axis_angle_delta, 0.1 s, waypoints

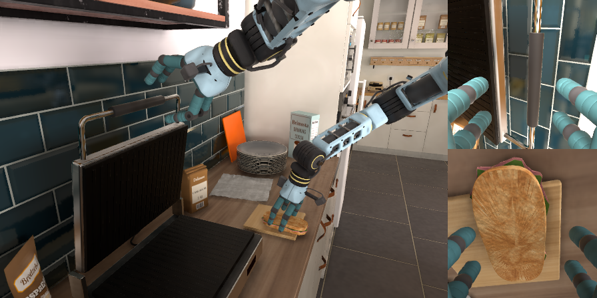R 486 -244 45, 28 -6 -96, 20 98 0, 85, tips 19 -51 131, 19 51 131, -19 50 131, -19 -50 131. L 655 100 453, 87 -5 -49, 49 -2 87, 61, tips 19 39 131, 19 -39 131, -19 -39 131, -19 38 131. Camera 342 596 540, 36 -88 -31, -93 -37 -1

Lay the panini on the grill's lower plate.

right position: -0.6 -0.5 -0.8; rotation: 0.13 0.96 0.25 9.0; gripper: 7.7; thumb: 0.0 0.3 0.0; index: 0.0 -0.7 0.0; middle: 0.0 -0.7 0.1; ring: 0.0 0.7 0.1
left position: 0.0 -0.1 0.0; rotation: 0.11 -0.99 0.00 0.2; gripper: 6.2; thumb: 0.0 0.0 0.0; index: 0.0 0.0 0.0; middle: 0.0 0.0 0.0
